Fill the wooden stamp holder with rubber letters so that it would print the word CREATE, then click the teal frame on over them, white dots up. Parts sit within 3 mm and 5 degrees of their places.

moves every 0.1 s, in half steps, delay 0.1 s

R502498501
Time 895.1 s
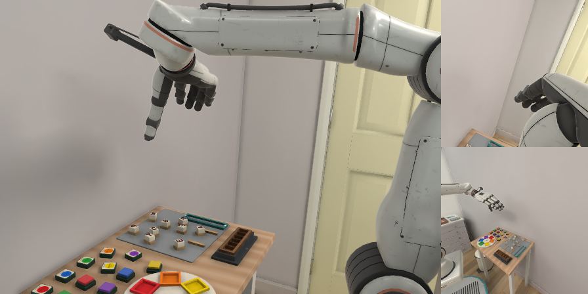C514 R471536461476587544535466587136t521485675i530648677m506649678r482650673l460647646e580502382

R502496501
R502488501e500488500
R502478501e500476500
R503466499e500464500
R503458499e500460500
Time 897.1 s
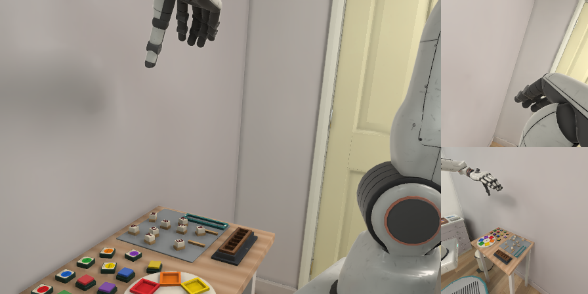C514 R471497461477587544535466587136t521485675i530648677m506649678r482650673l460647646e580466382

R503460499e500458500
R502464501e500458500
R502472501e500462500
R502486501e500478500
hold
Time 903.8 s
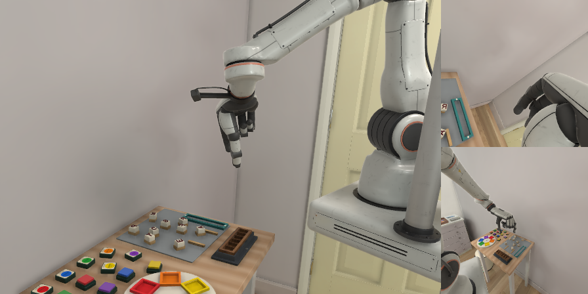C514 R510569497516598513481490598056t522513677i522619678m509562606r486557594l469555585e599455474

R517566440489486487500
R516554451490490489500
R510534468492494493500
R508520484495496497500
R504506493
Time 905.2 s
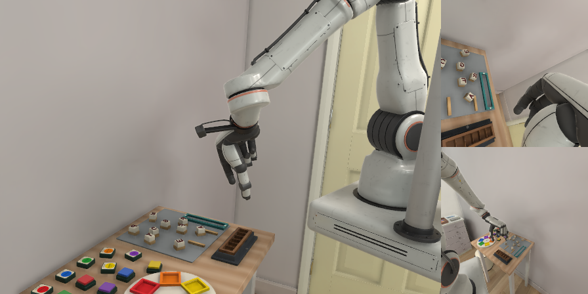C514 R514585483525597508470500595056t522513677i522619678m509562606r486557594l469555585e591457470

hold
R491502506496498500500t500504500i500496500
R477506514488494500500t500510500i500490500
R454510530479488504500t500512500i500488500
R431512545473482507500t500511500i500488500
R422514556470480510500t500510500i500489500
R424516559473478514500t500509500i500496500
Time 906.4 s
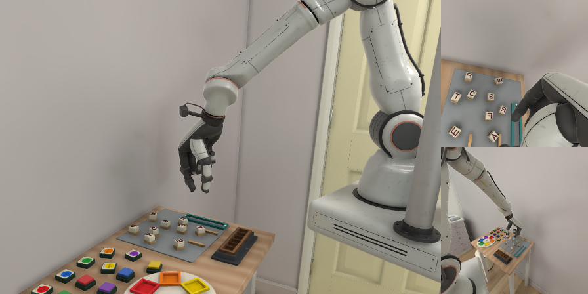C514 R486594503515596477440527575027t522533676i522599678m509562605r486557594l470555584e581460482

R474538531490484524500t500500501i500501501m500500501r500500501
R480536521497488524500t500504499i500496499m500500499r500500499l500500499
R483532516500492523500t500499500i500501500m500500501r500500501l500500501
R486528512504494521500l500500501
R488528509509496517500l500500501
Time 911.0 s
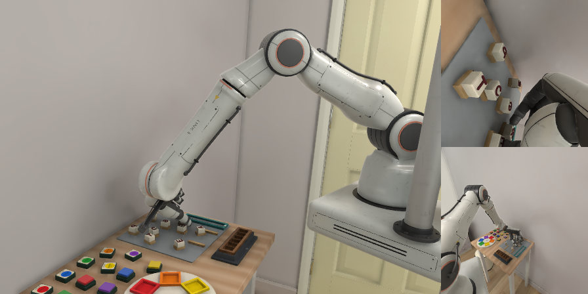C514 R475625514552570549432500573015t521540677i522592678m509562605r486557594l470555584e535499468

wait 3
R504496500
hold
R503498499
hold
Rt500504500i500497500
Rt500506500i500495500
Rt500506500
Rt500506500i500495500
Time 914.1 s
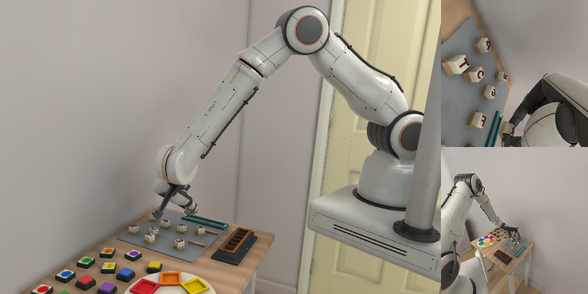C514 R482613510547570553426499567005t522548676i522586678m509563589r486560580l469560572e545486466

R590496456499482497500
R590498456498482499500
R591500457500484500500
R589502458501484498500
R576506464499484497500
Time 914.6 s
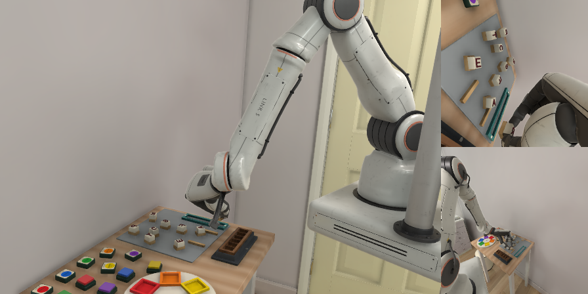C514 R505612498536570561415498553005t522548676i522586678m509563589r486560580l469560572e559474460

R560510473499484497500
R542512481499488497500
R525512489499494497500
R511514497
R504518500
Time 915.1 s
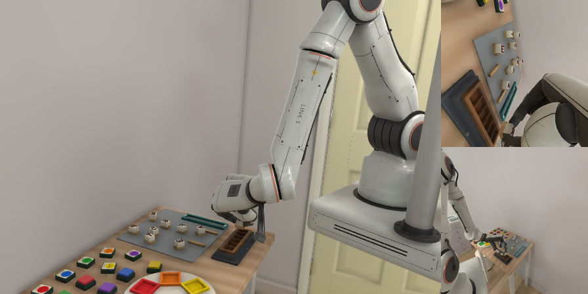C514 R519615492528569566409499540005t522548676i522586678m509563589r486560580l469560572e566471455

R500516500
R500510500
R502504501
hold
hold
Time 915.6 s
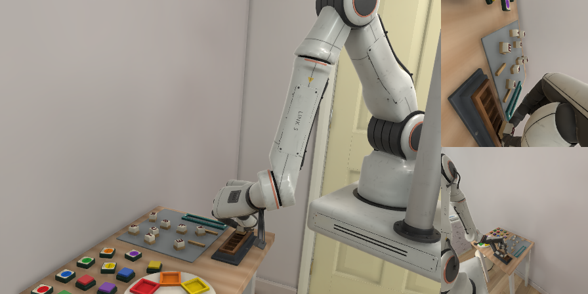C514 R519618491529569566409500541005t522548676i522586678m509563589r486560580l469560572e563473453

R502500501499500502500
hold
hold
R501502503
R501506503
R499510502
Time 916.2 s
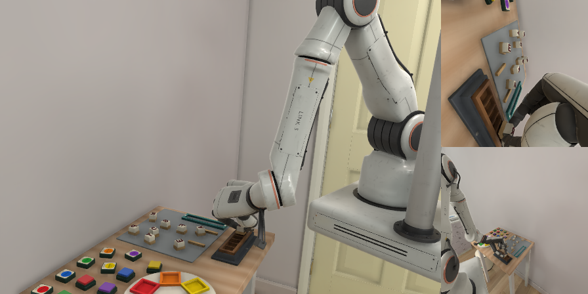C514 R519619491529570565409499541005t522548676i522586678m509563589r486560580l469560572e563473453

R500510500
R502510501
R502506501
R502504501
hold
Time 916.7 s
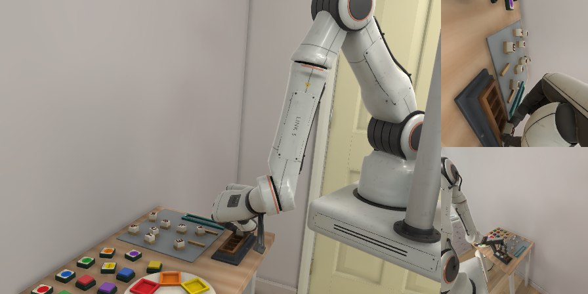C514 R519622492529570566409499541005t521548676i522586678m509563589r486560580l469560572e560475452

hold
Rt500503499i500497499
R502504501t500499500i500499500
Ri500501500
R502502501t500499500i500502500
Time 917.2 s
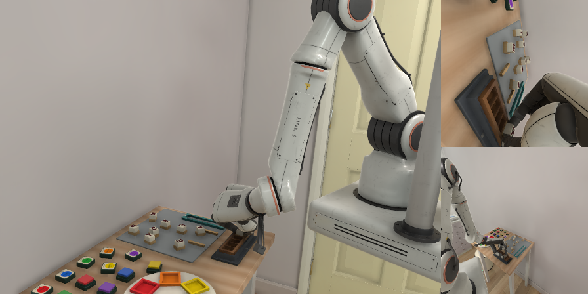C514 R519622492529570566409499541006t521547677i522586677m509563589r486560580l469560572e560475452

R502500501t500498500i500503500
R502496501t500497500i500504500
R502484501t500490500i499511501m500499506r500500504l501497503
R501474503500498500500t500489500i499512501r500498505l500498504
R498472503500494500500i500508500m499499511r501496507l501497508
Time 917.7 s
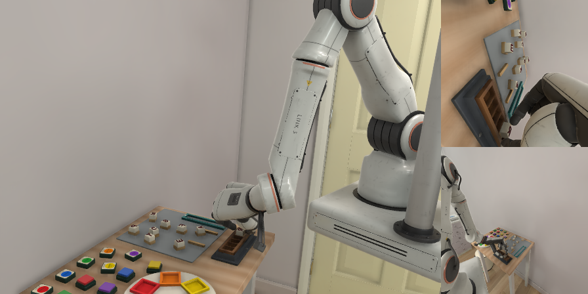C514 R519619491528570566409499541017t521540677i521595678m509562592r486560582l469558574e561474453

R493476503500488500500i500502500m499500507r500498508l500499505
R485480505498478499500m500500508
R474482508498466499500t500499500m500499505r499501505l501500502
R465488512499462502500m500500503r500500503l501500502
R457494514499462502500m500500502r500500503l501500502
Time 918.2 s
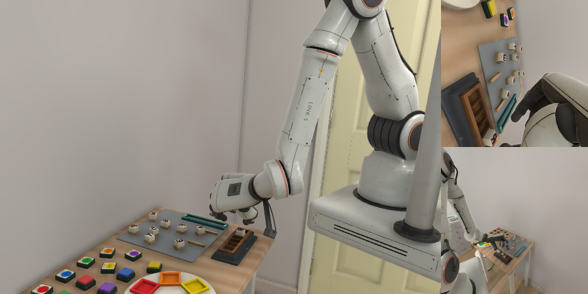C514 R513614493515570570402500521025t521534677i521600678m509561603r486557592l469556581e568468457

R451498515499462502500m500501502l500500503
R450498517497462501500
R450500517497462501500
R453502516496462502500
R461506514496460502500
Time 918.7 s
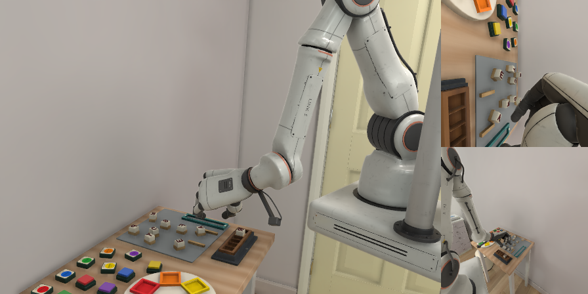C514 R498613497490570571401500486026t521534677i521600678m509562605r486557594l469556584e568467466

R471510513497462501500
R483512509499472502500l501499500
R491510506498482503500
R496506502
R501502503497498501500
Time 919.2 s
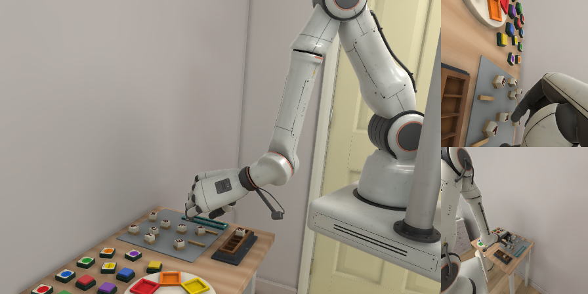C514 R491616499472570566408499461026t521534677i521600678m509562605r486557594l470555584e565468475

R502498501
hold
R503500499t500503500i500497500
R502506501t500505500i500495500
R500512500i500495500
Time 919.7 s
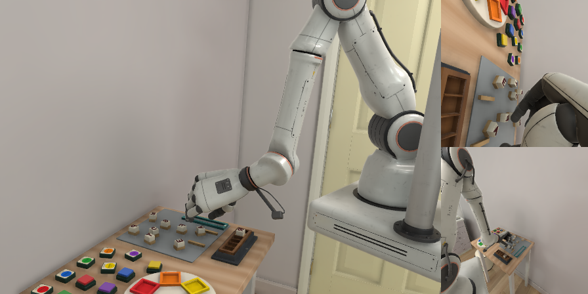C514 R491616499471571565408499461024t521535677i522598678m509562605r486557594l470555584e565468475

R500520500t500504500i500495500
R502528501t500505499i500494499m500500499r500500499
R503528502t500501500i500498500m500500501r500500499
R502524501t500503499i500495499m499500500
R500514500t501508499i501491498m500500496r500501496l500501497
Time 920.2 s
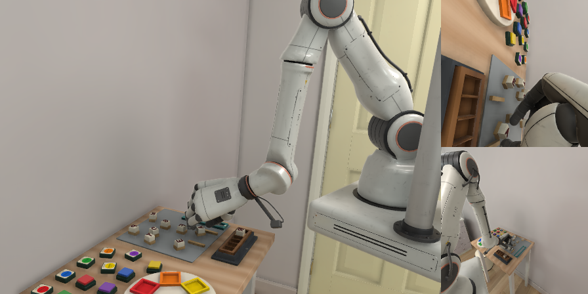C514 R491623499471571565408499461014t521541676i522592678m509562605r486557593l470555584e558473475

R502508501t500499500i499501500m500501500r500500501l500501500
Rm500500501r500500501l500500501
Rt499495501m500500503
hold
Ri500501500
Rt500503500i500498500
Rt500505500i500496500
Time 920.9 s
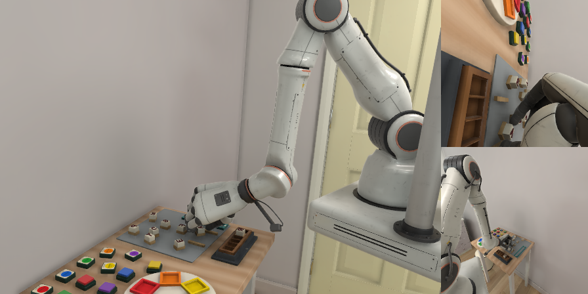C514 R491625499471571565408499461015t521540676i522592678m509562606r486557593l469555584e555475475

Rt500505500i500496500
Rt500504500i500495500
Rt500504500i500495500
Rt500504500i501495500
Rt500500499i500499500
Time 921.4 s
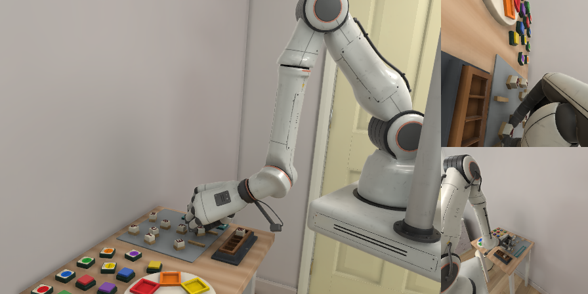C514 R491625499471571565408499461006t521546677i522586678m509562606r486557593l469555584e556475475

Rt501504499i501496499m500500498r500500499l501500499
Rt501507498i501493498m500499495r500500496l501501496
hold
Rt500508498i501492497m500500495r500500496l501501496
Ri501492498m500500495r500500496l501501497
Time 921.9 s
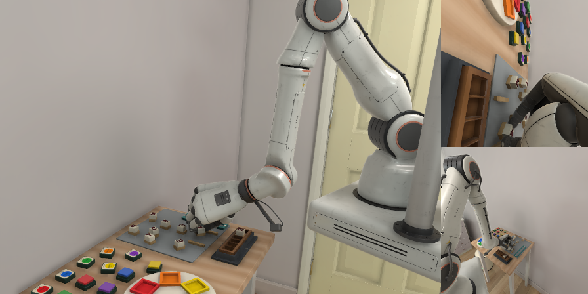C514 R491625499471571565408499461005t522547676i522585678m509561601r486557590l470556581e556475475

Ri501493498r500500496l501501497
Rm500500496r500501496l500501497
R502490501t501508498m500500496r500501496l500501497
R502480501
R502470501m500500496r499501496l500501497
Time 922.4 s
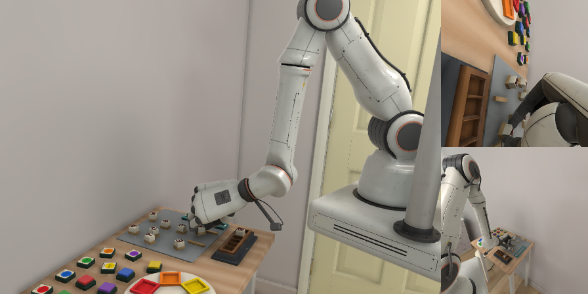C514 R491624499471571565408499461005t521547676i522585678m509562594r486558584l470558576e556474475

R501464498
R505464496500506500500m500501497r499501497l500501498
R509468494500512500500m500502498r500502498
R514472488500522500500
R521474480500534500500
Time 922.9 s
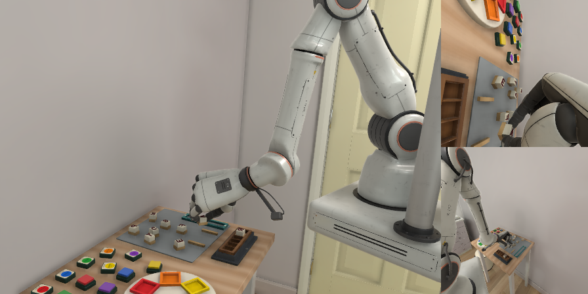C514 R492615498475571566406498466006t521547676i522585678m510563590r486559580l469559573e565468474

R532482470503538499500
R540490466503538499500
R542496465503538499500
R542500465501538498500
R545502464501540498500
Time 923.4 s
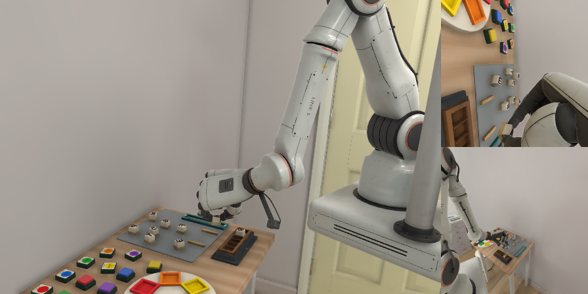C514 R502612490499571570400498501006t521547676i522585678m510564590r486560580l469559573e570466462

R541502467501538498500
R534506471501538498500
R527510479501538498500
R519512488502528497500
R511512493502516497500
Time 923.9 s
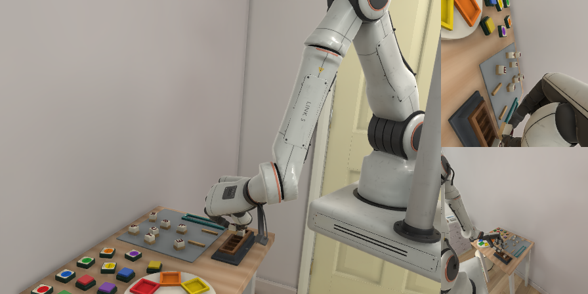C514 R513614482523572566406498534006t521547676i522585678m510564590r486560580l469559573e568470452

R507514497501508498500
R502516501
R501514503t502508498m500500499r499502499l500500499
R502510501
R502506501
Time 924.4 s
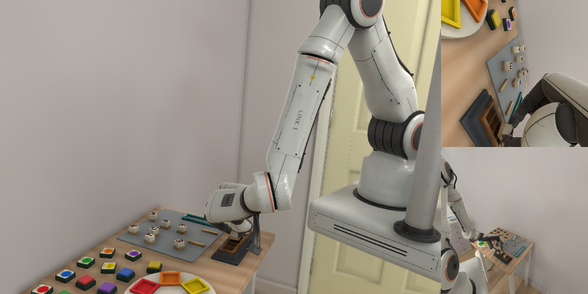C514 R514618481527571565408499539006t522547676i522585678m510564589r486561579l469559572e564474449

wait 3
R502498501
hold
R502500501
R501502503
R499506502
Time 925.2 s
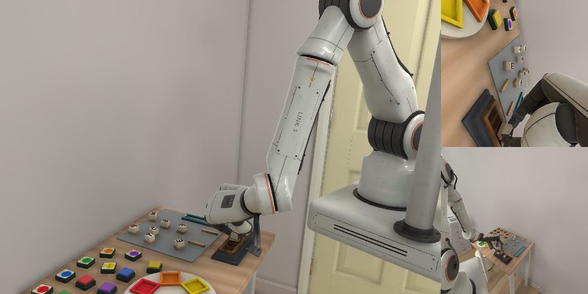C514 R514618481527571565408499539006t522547676i522585678m510564589r485561579l468559572e563474449

R500508500
R502510501
R502508501
R502506501
R502504501
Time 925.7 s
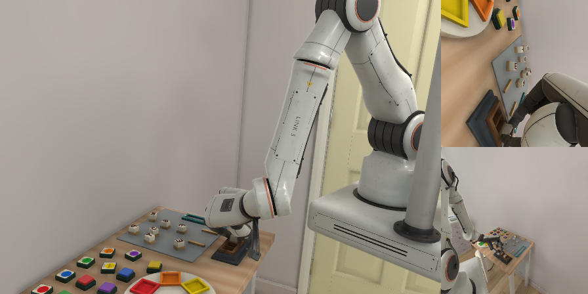C514 R514621481527571565408499539006t522547676i522585678m510564589r485561579l468559572e561476448

R502502501
hold
hold
R502502501t500504499i500497499
Rt500499500i500499500
Ri500501500
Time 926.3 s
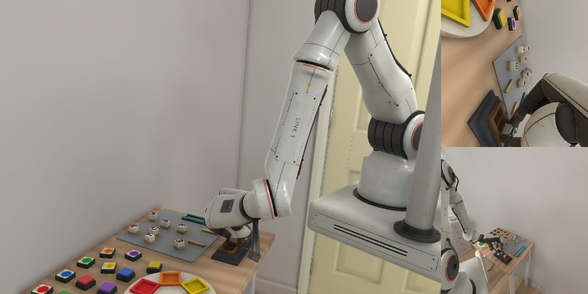C514 R514621481527571565408499539006t522547676i522585678m510564589r485561579l468559572e561476448

R502500501t500499500i500502500
R502498501t500498500i500503500
R501494503t500497500i500504500
R501482503t500492500i499509500m500499506r500498505l501498505
R501474503t500490500i499512500
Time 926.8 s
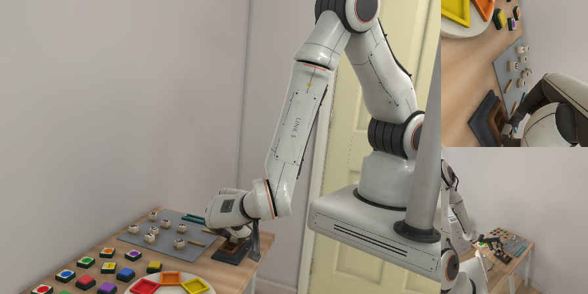C514 R514621481527571565408499539011t522544677i522588678m510564589r485561579l468559572e561476448

R495472501m499498511r500497510l501497508
R483476501500504500500m499500506r500499506l501499505
R463480503500508500500m499501506r500500505l500500504
R446486505501512498500m500500503r500500503l501500502
R425490504501514498500m500500503r500500503l501500502
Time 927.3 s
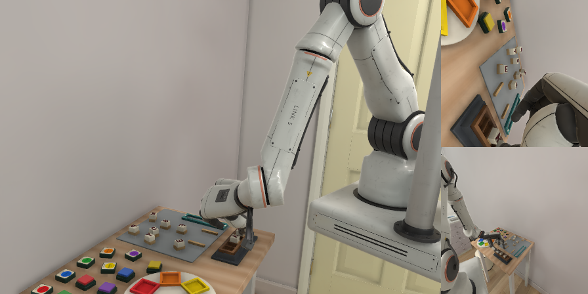C514 R510615481529571564409499542026t522534677i521600678m509562600r486559589l469556581e564473451

R411494504502512501500m500500503l501500502
R405498506502512501500m500500503r500499502l501500502
R403498507502512501500m500500503
R403498507502512501500r500499502l501499501
R405500506502512501500
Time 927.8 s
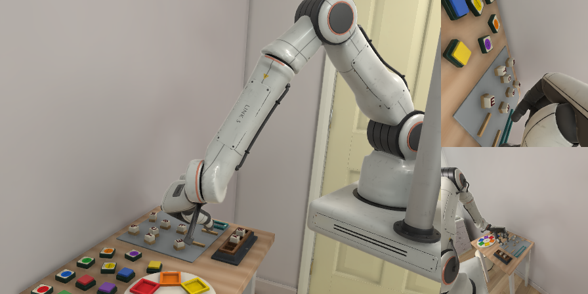C514 R486613482538570560415500553026t522533677i521600678m509562605r486558593l470556584e551483452

R405500506502512501500
R408502505502510501500
R421506506501510503500
R439512505501510503500
R460510504501508503500
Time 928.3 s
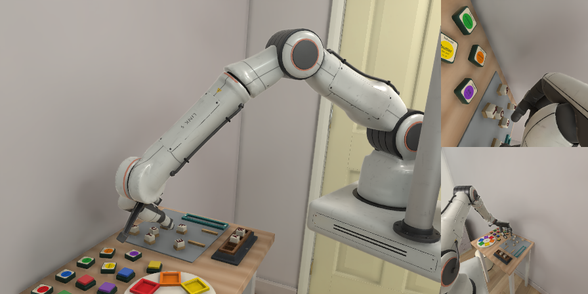C514 R461614484546569556423500564026t522533677i521600678m509562605r486557594l470555585e537502454

R478508501
R491504499501500503500
hold
hold
hold
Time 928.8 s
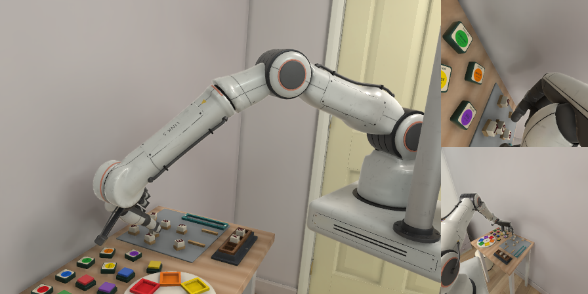C514 R455616484548569554426500567026t522533677i521600678m509562605r486557594l470555585e533510454

R503504499500500500500t500503500i500497500
R502512501t500505500i500494500
R502522501
R502526501t500504500i500495500
R503526499i500496499r500500499
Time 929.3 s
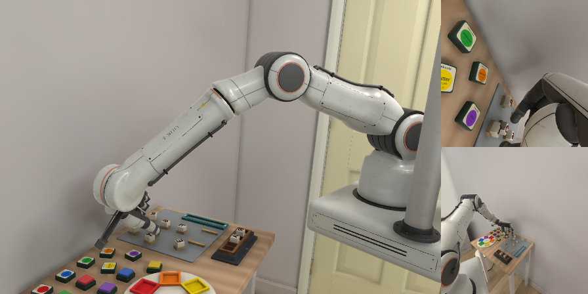C514 R454619484549569554426500567020t522538677i522596678m509562605r486557594l470555585e532512454

R503522499t500509498i501490498m500500497r500500497l500501497
R503514499t499500500i500499500m499500500r501500500l500501500
R502508501t500504499i500496499m500500499r500500499l500500499
R502502501t500497501i499504501m500500502r500500502l500499502
hold
